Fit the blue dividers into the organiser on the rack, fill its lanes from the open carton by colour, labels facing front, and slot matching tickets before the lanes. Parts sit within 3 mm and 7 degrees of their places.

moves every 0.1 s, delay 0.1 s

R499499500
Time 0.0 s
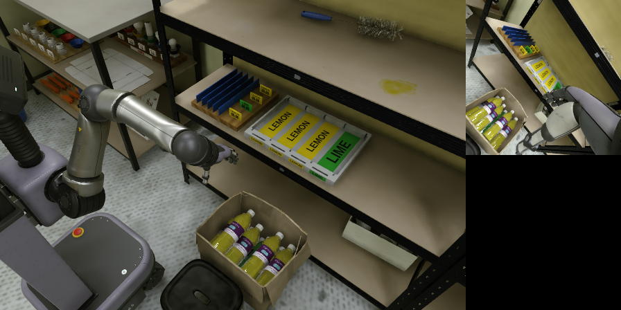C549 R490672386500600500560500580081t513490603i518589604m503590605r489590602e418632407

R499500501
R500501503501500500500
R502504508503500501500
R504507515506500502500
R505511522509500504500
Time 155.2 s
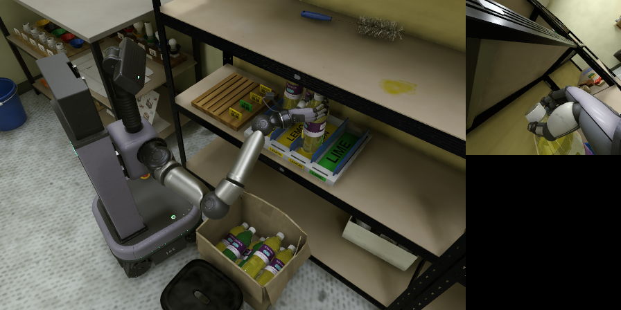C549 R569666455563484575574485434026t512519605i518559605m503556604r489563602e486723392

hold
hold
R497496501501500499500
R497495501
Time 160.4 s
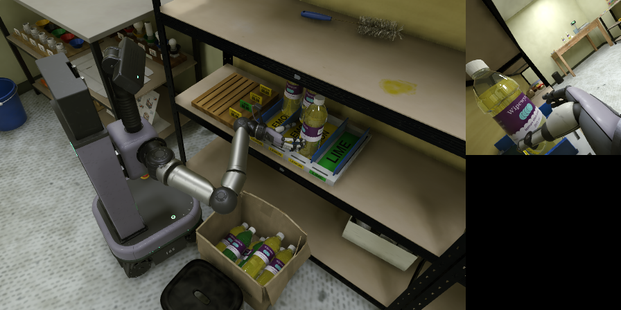C549 R558705455597500524524500403080t513493604i518586605m503585605r489586602e493727399

hold
hold
R501500501
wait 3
R500500500
hold
hold
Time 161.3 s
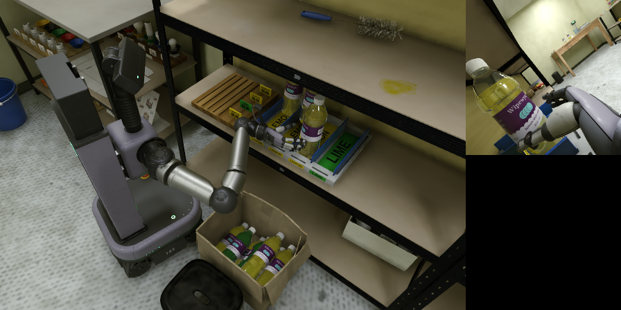C549 R559706455597500524524500403080t513493604i518586605m503585605r489586602e493727399

R511499503t500496499i500504499m500504500r500504500
R523499506
R530499508t500497499
R531499508
R526499507500500500500
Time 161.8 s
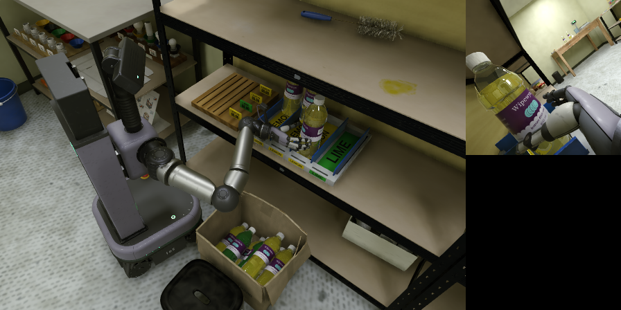C549 R565706457597500524524500403081t513490603i518588605m503589605r489590602e495727403

R521499505t500504501i500496501m500495500r500495500
R513499504t500512501i500488501m500488500r500487500
R507499502t500516501m500488500r500487500
Ri500504499m500488500r500488500
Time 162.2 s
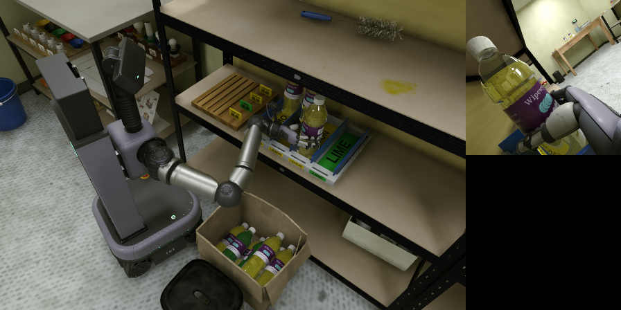C549 R572706458597500524524500403072t513497605i517581606m503582605r489581602e497727406

R501499501t500506501i500503500m500502500r500501500
Rt500517502i500493502m500500501
Rt501530500i500483503m500496500
Rt501530499r500498500
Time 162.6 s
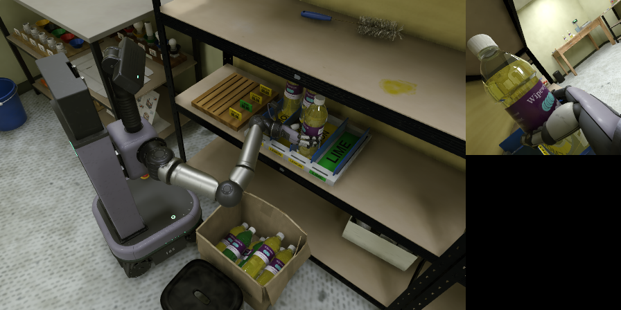C549 R572706459597500524524500403066t513502605i517582606m503579606r489580602e497727406

Rt501531496i499481501m500491499r500495501
Ri499480501r500494501
R500498500
R500491501500499500500i500485500
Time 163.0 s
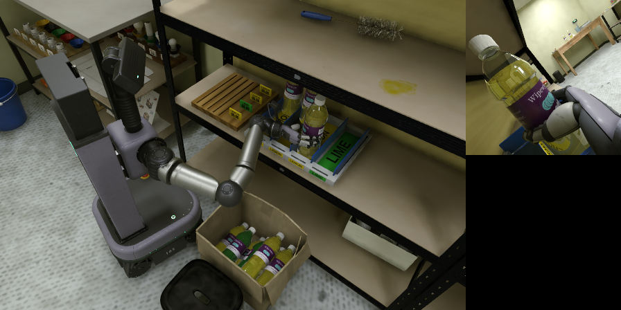C549 R573706459597500524524500403059t513506605i517578606m503577605r489578602e497727406

R502485504500497501500
R509481511500491502500
R517480520499484502500t505526496i500487501m501492499
R523483526499478502500
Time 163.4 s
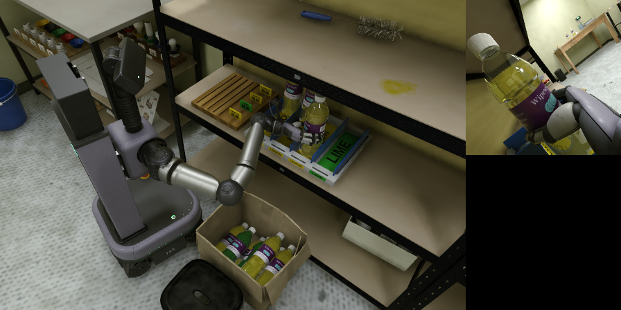C549 R575703461596502529529500404058t509507605i517577606m503577605r489579603e497726407

R526487529499475502500
R526490530499474501500e503501505
R526492531500474500500
R526493532500474500500t506525497m500491500
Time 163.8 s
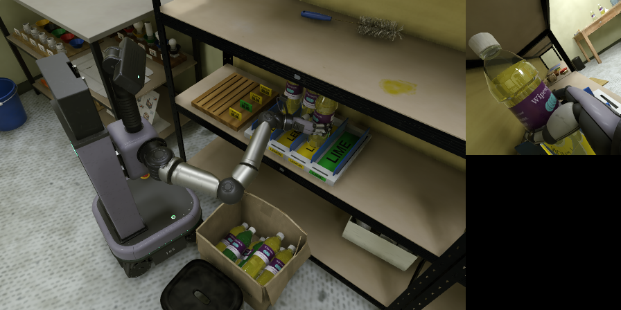C549 R584700472583505556556500417058t510507605i516578606m503577605r489579603e498726408

R526495532500475500500
R525496530500477499500
R524499529500481499500
R523502526500485499500
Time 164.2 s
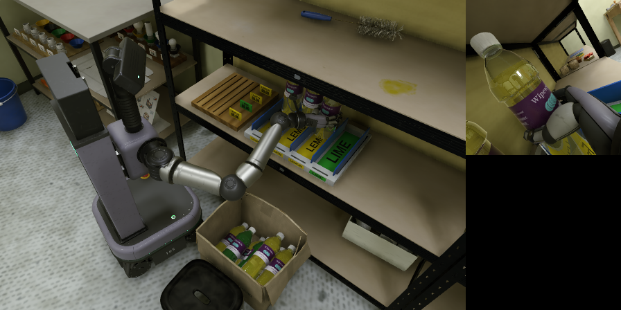C549 R593700482566505575575500434058t511507605i516578606m503577605r489578603e500726413

R520503524500489499500
R513502517
hold
R501497503500499500500
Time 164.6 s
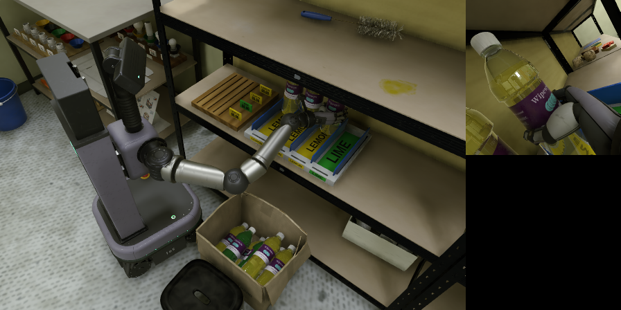C549 R598702489558505581581500442058t512507605i516578606m503577606r489578603e502725418

hold
hold
hold
R498499503500502500500t506526497i501486501r500496500
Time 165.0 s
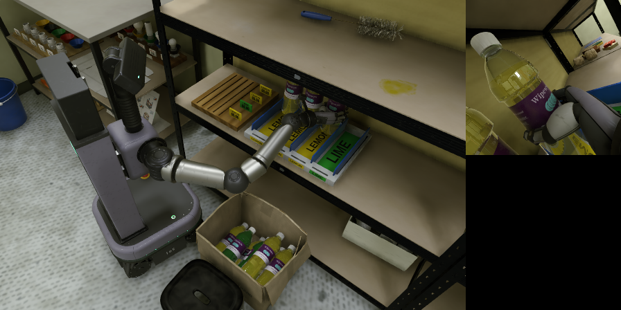C549 R598702489558505581581500442058t512507605i516578606m503577606r489578603e502725419

R498503506500503499500
R499506507
R499508504t504520498i501490501m500494499r500497500
Rt501507500i500497501m500498500r500499500
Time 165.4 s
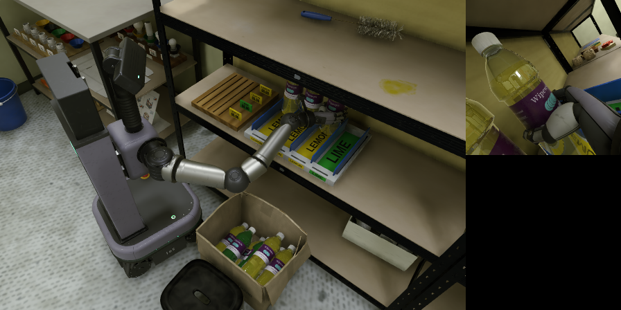C549 R599704490560504580580500440058t513507605i516578606m503577606r488578603e503726420

R498500500t500499500i500501500m500501500r500501500
Rt500498500i500502500m500502500r500502500
Rt501498500i500502500m500503500r500504500
Rt501498500i500502500m500504500r500504500
